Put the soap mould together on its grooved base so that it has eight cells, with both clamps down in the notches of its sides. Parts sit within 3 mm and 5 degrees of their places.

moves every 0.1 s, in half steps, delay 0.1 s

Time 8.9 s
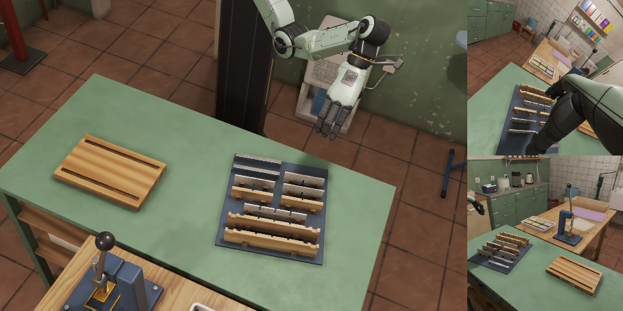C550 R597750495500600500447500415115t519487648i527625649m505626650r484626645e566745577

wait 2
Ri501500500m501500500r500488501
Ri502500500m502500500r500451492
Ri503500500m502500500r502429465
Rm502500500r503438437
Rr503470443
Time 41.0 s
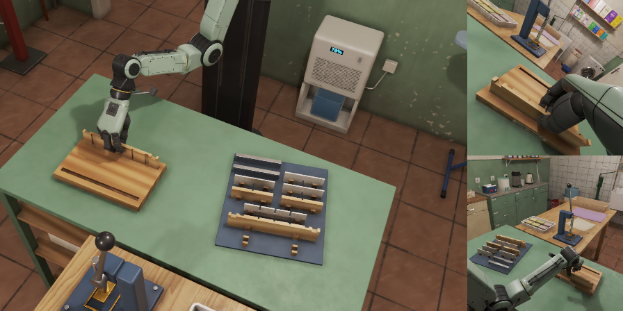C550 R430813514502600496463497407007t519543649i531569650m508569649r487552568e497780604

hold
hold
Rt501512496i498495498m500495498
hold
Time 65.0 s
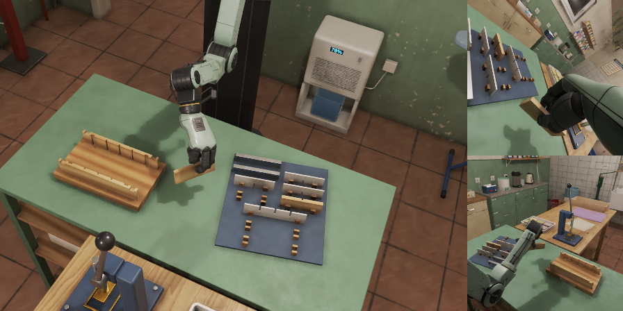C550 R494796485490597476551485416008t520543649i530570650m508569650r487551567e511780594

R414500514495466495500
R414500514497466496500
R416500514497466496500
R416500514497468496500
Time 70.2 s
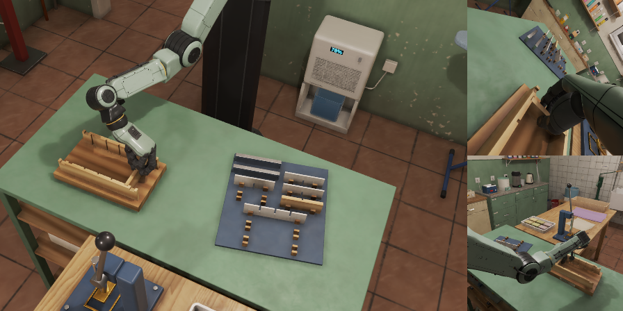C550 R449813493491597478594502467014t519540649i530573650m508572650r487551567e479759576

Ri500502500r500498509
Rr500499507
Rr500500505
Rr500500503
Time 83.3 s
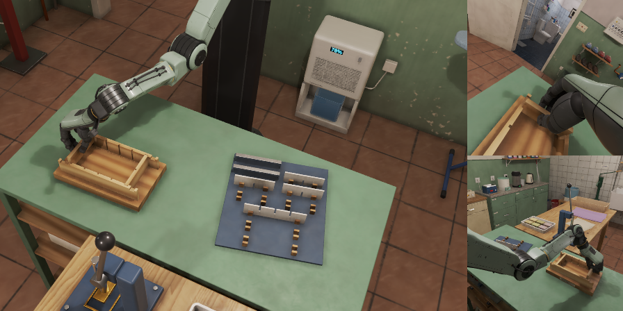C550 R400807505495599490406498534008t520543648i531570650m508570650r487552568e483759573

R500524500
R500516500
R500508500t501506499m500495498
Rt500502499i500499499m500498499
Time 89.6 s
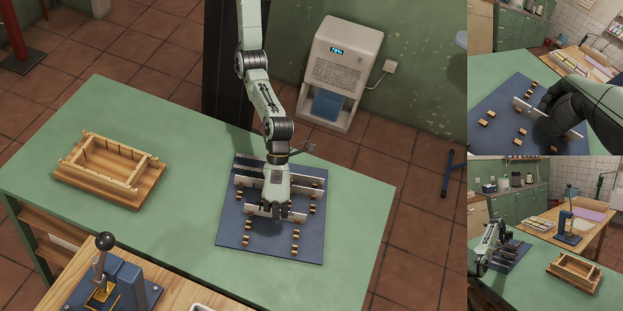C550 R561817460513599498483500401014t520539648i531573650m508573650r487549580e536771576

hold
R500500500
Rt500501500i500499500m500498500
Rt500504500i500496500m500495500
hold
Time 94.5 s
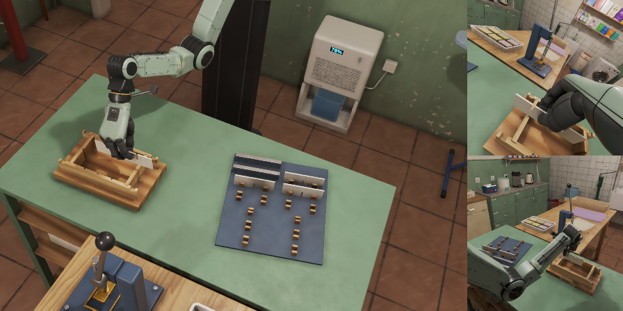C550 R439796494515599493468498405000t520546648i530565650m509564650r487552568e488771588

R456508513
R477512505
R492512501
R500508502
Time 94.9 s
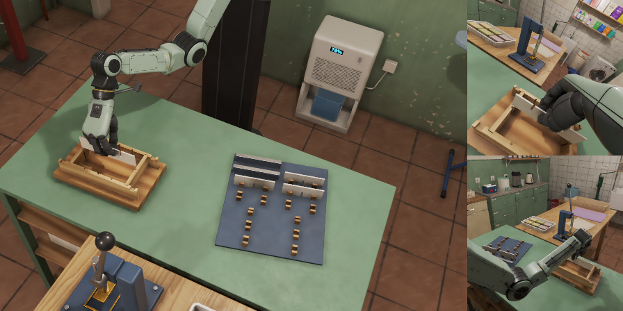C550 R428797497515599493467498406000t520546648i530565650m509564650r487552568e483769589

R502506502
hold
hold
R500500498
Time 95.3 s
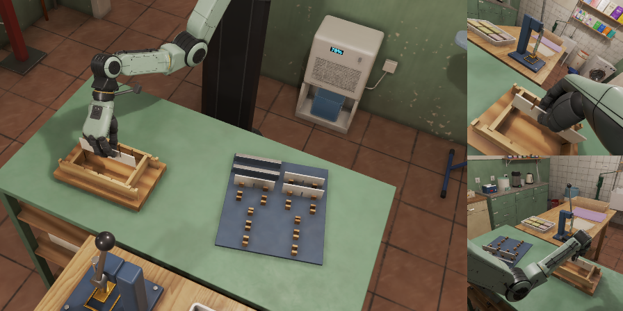C550 R428799497514599493466498406000t520546648i530565650m509564650r487552568e483769589

hold
R500500500498500500500
hold
hold
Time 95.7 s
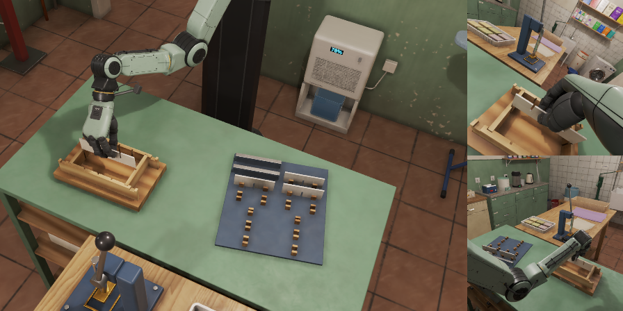C550 R428799497514599492466497406000t520546648i530565650m509564650r487552568e483769589

hold
R502502500
R502504500498500500500
R502506500
R500506500
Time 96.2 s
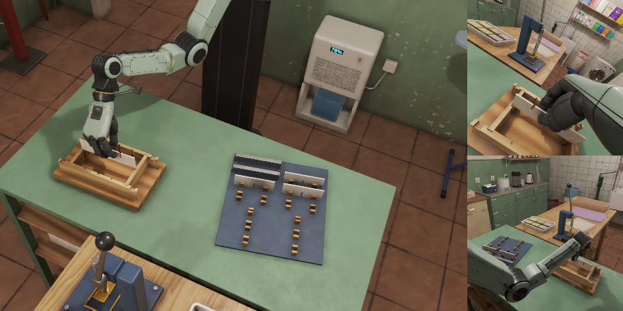C550 R428799497514599491466496406000t520546648i530565650m509564650r487552568e484770590

R498506502
R498506502t500509497m499495498
R500506500
R502506498502500502500
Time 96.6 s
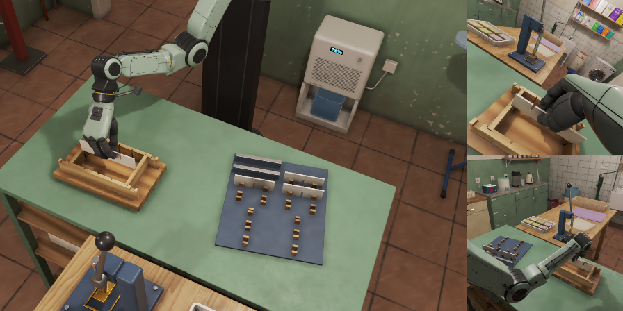C550 R427801497514599491466496406000t520546648i530565650m509564650r487552568e484770590

R502504498501500504500
R502502500
R502502500502500502500
hold
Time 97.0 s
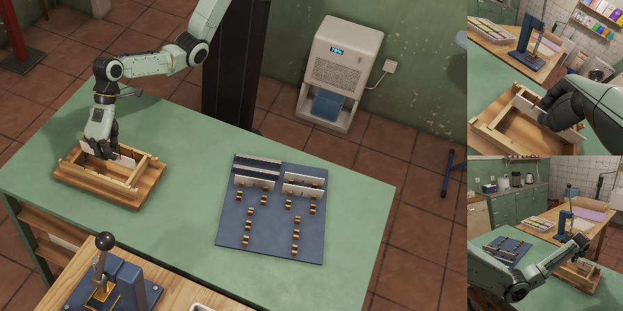C550 R428802497513599491467496406000t520546648i530565650m508564650r487552568e484770590

hold
hold
R502512500500500502500
R502524500500500504500
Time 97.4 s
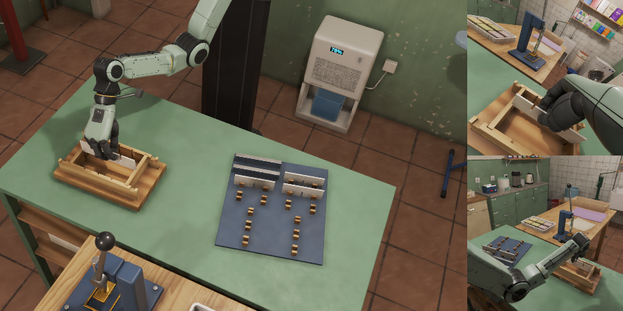C550 R428802497512599492467497406000t520546648i530565650m508564650r487552568e485770590

R502532500
R500532500
R500532500
R500528500
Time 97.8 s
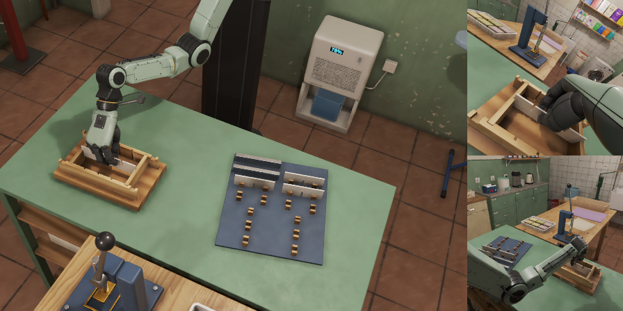C550 R428810497510599492467496406000t520546648i530565650m508564650r487552568e486772591

R500518500
R502510500t500507498i500497499m500497499
R502504500t500502500i500499500m500499500
Rt500499500i500501500m500501500
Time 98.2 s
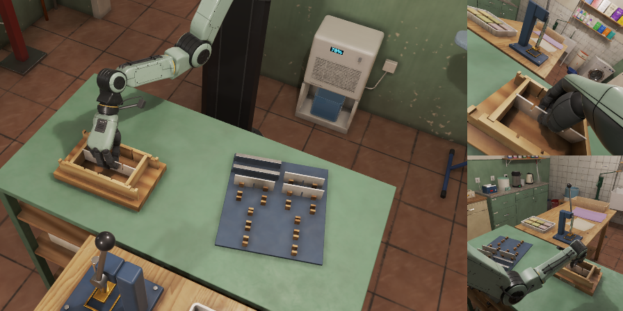C550 R428813497510599492467496406000t520546648i531565650m508564650r487552568e487772592

hold
R500502500t500499500i500501500m500501500
Rt500499500i500501500m500501500
Rt500497500i500503500m500503500
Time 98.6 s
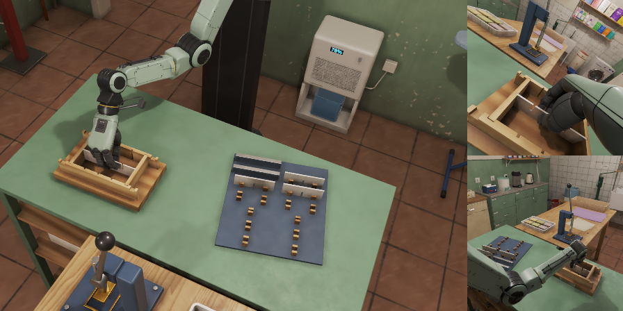C550 R428813497510599492467496406003t520544649i531567650m508566650r487552568e487772592

Rt500494500i500505500m500507500r500499503
Rt500495500i500505500r500498507
Rt500498500m500505500r500497508
Rr500498508
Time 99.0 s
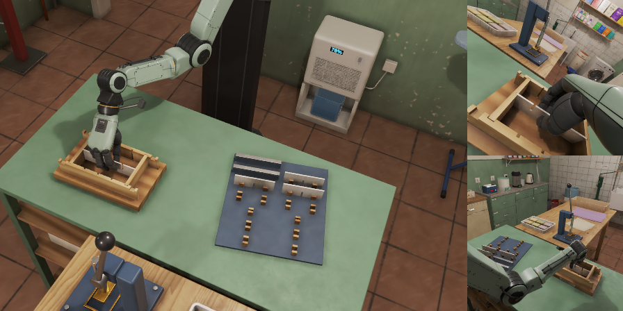C550 R428813497510599492467496406014t519539649i531571650m508572650r487550572e487772592

Rr500499505
Rr500500503
Rr500500502
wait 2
R500480500
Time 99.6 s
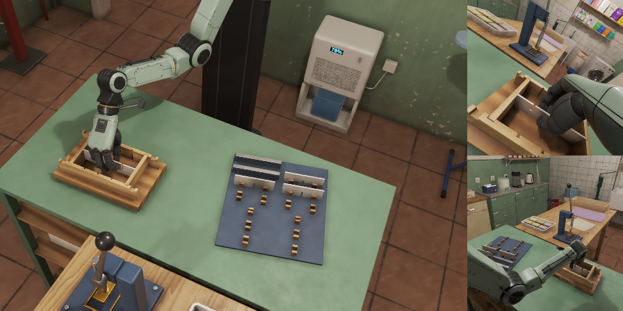C550 R428813497510599492467496406014t520539649i531572650m508573650r487548579e487772592

R504458500
R527444497
R555444495500498500500
R581462494500496500500
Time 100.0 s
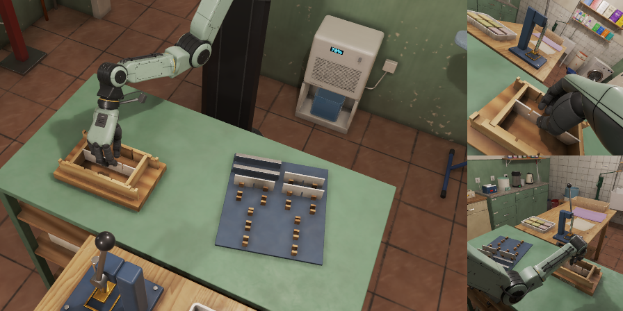C550 R430805496510599492467496406014t520539649i531572650m508573650r487548580e487772591

R600484492502496498500
R608498491502496498500
R608500489500496498500
R608500491500496498500
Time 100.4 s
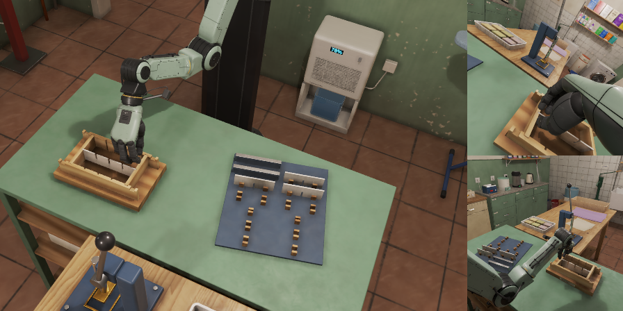C550 R451800495510599492469496405014t520539649i531572650m508573650r487548580e497777593

R608500491502496498500
R608502491502496498500
R608502491
R608500491500496498500
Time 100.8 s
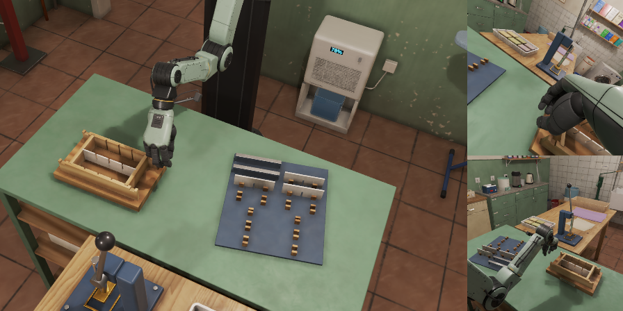C550 R475800492511599493471497404014t520539649i531572650m508573650r487548580e508780597

R608500491
R606500489500496498500
R606502491502496498500
R608500491502496498500
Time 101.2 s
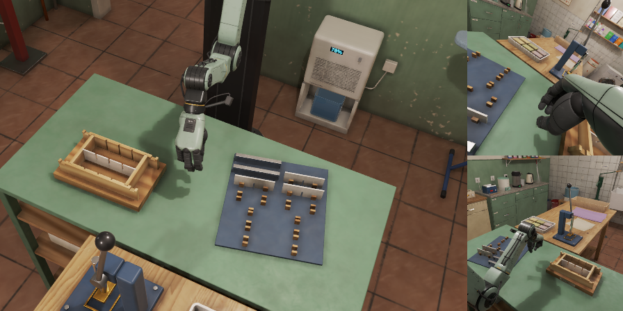C550 R499800490511599494474497404014t520539649i531572650m508573650r487548580e516782599

R608502491500496498500
R606504491500496498500
R606506491500496498500
R606506491500496498500
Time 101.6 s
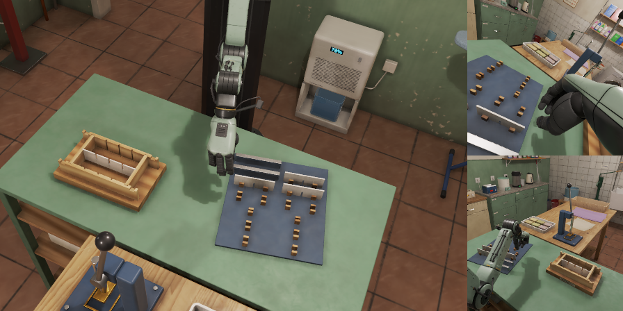C550 R522801488512599495476498403014t520539649i531572650m508573650r487548580e523783599

R608508491500496498500
R608508489500496498500
R606508491500496498500
R606506491
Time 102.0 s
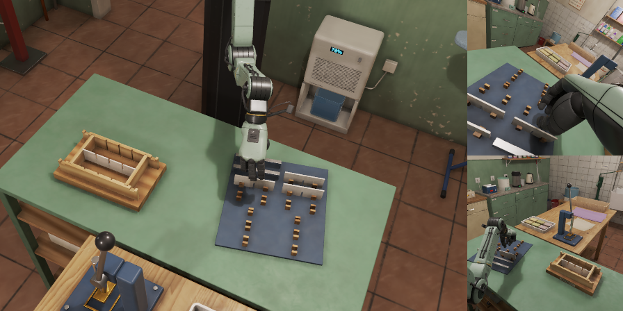C550 R546803486513599496479499402014t520539649i531572650m508573650r487548580e530782596

R606506491500496498500
R606508491
R604510493500496500500
R594514493500496500500
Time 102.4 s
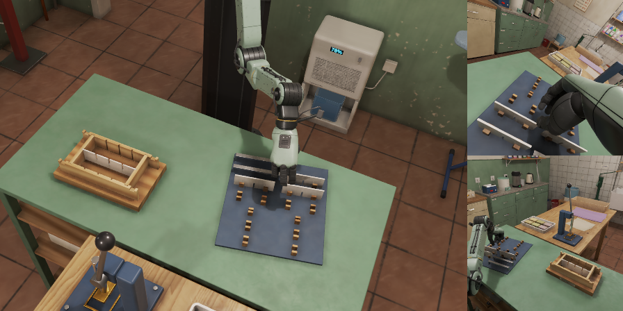C550 R570804483513599497481499402014t520539649i531572650m508573650r487548580e538779592

R575516493
R549518496500498498500
R525518497
R508514499
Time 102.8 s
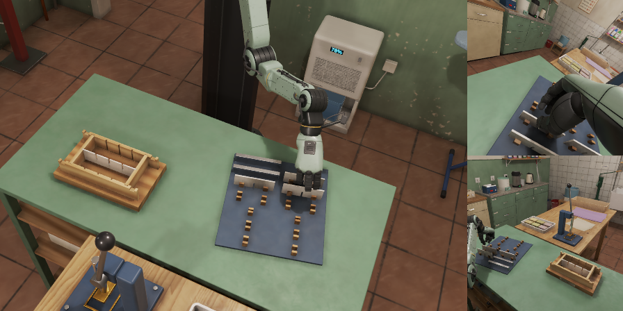C550 R587808482513599498483500401014t520539649i531572650m508573650r487548580e545776588

R502508500
hold
hold
hold
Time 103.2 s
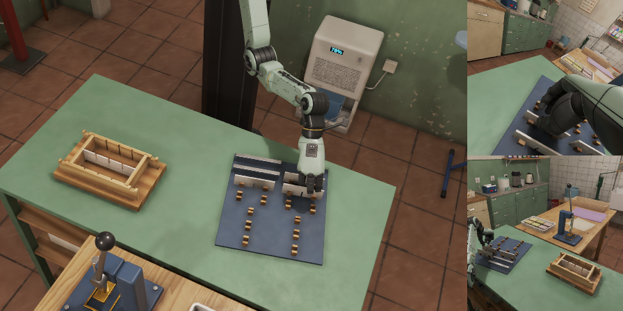C550 R588810482514599497483500401014t520539649i531572650m508573650r487548580e545776589

R498514502
R498528502
R498536502
R500534500
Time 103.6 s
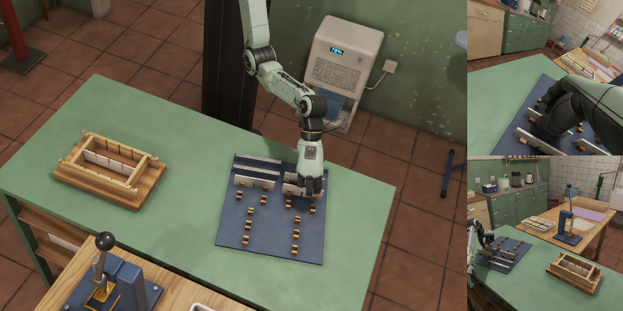C550 R588814482514599498483500401014t520539649i531572650m508573650r487548580e544777590

R500524500
R500512500
hold
hold
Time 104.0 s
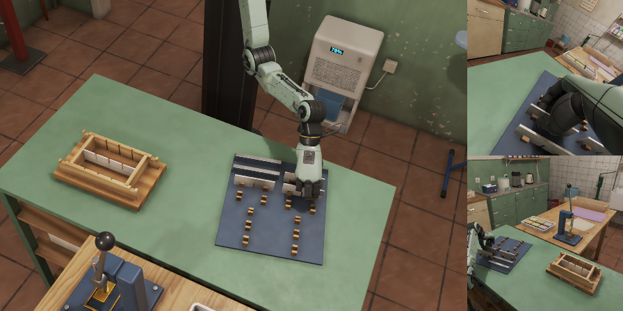C550 R588819482514599498483500401014t520539649i531572650m508573650r487548580e544777591

Rt500501500i500499500m500497499
Rt500505500i500495500m500494499
hold
Rt500504500i500495500m500495500
Rt500504500i500495500m500496500
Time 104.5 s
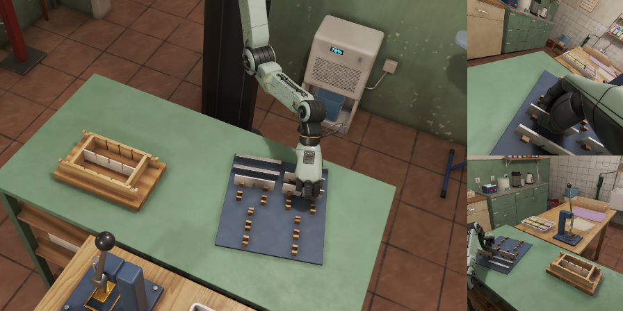C550 R588819482514599497483500401005t520544649i531568650m508568649r487548580e544777591

Rt500504500i500495500m500496500
Rt500502500i500495500m499500500
Rt500503499i499499499m500499499r500500499
R500496502t501507497i499497498m500497498r500500497
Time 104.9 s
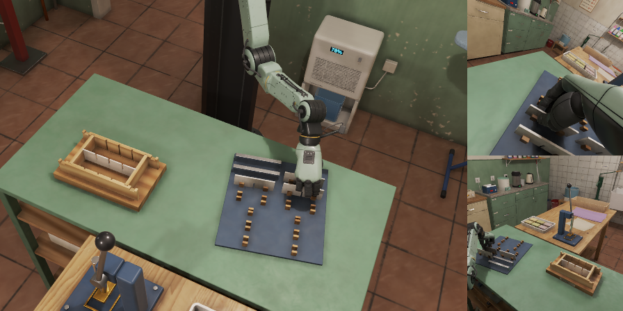C550 R588819482514599497483500401001t520545649i531565651m508566650r487548580e544777591

R500480502t501510496i499496497m500495497r500500496
R500460500i499495498m499496498
R500446500i499495498m499495498r500500496
R500442500
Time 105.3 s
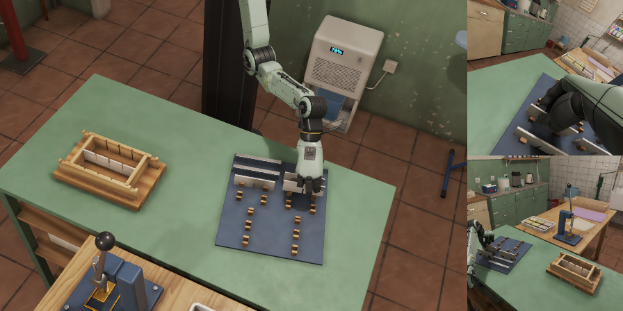C550 R588813482514599497483500401000t520546648i531565650m508565649r487548576e544777590

R500454500r500500497
R500472500r500501497
R500488498
R500496500r500501497
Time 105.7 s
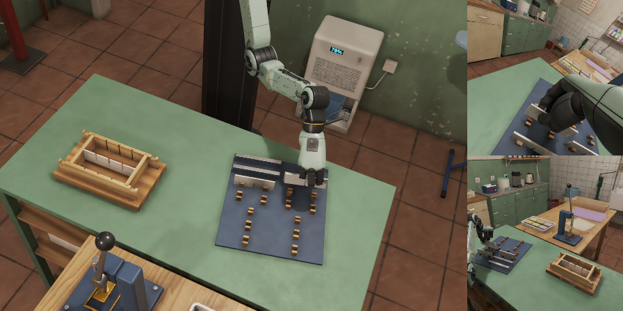C550 R588804482514599497483499401000t520546648i531565650m508565649r487549572e545776588

hold
Rr500501497
R496500500500502500500
R482498500500506500500
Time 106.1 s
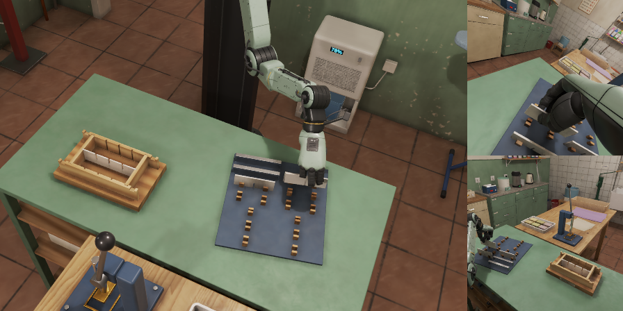C550 R588804482514599497483500401000t520546648i531565650m508565649r487550569e545776588

R461494503500512500500r500502499
R435492506500518500500
R412490507500524500500
R402490508500528500500
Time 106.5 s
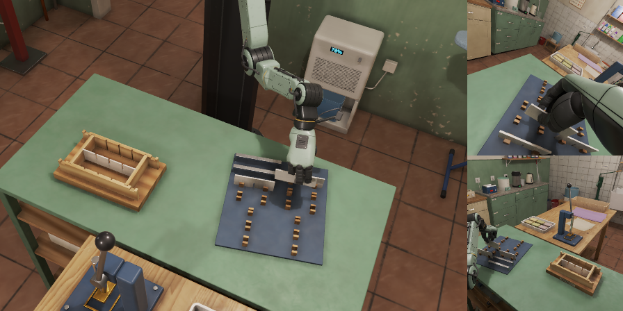C550 R577803483514599496472500404000t520546648i531565650m508565649r487552567e543777589

R398490508500530500500
R398488508500530500500
R396488509500530502500
R396490509502530502500
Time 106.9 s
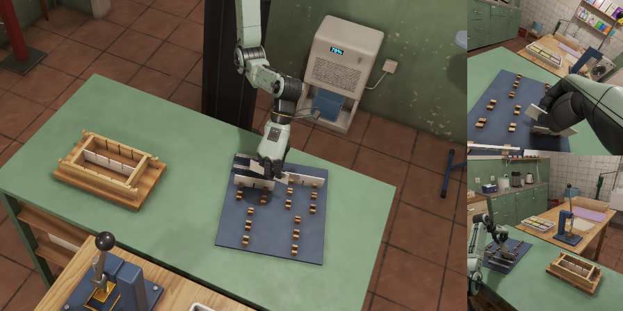C550 R555800485513599492452499412000t520546648i531565650m508565649r487552567e536780593

R396488507502530502500
R396488507500530502500
R396490507500530502500
R398490510500530502500
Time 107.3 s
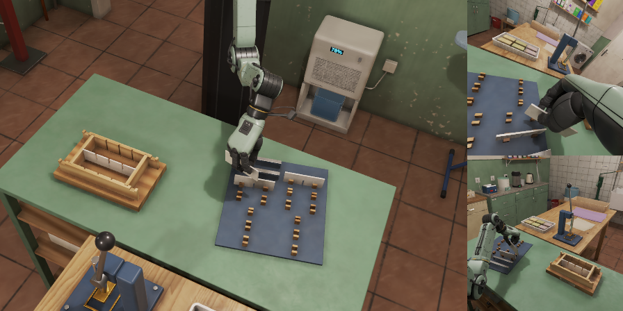C550 R532798487511599490433499426000t520546648i531565650m508565649r487552567e531781594

R398488510500530502500
R396490507500530502500
R396492507500530502500
R396496507502530502500
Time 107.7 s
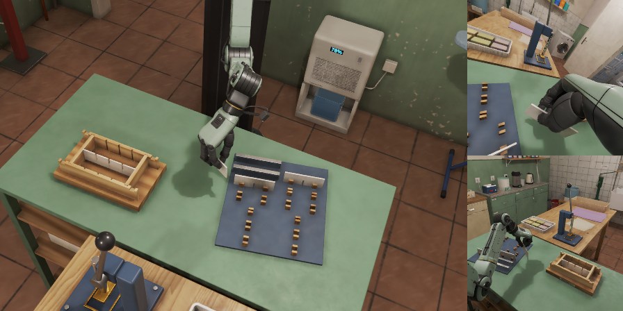C550 R509796489508599487418499443000t520546648i531565650m508565649r487552567e526781593

R398498508502530502500
R398498508500530502500
R398498508500530502500
R398500508500530502500
